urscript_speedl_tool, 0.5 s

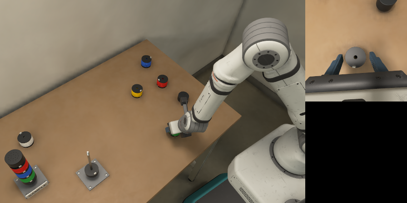R 187 970 586, -13 90 42, 95 0 30, 67. Camera 1009, 7 80 59, 100 -9 0

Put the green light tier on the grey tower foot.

speedl(in_tool([-0.008, -0.004, 0.025, 0.00, 0.00, 0.00]), a=5)
rq_move(100)
